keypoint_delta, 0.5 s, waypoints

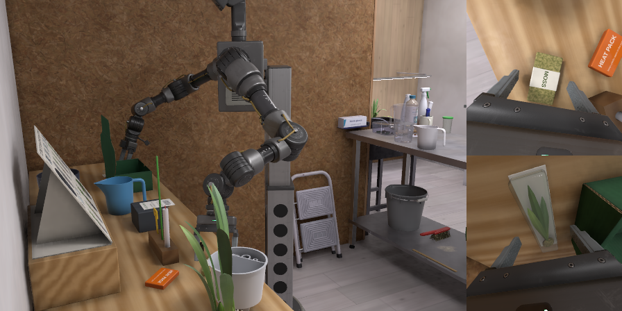R -573 568 2237, -32 93 -18, 47 0 -88, 98. L -64 593 1198, -6 91 -40, -99 0 15, 97. Base. Camera 624, 0 23 97, 100 2 0

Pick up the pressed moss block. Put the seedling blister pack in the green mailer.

R495534497500500501499500501 L500514497499500500499501500 B500500500
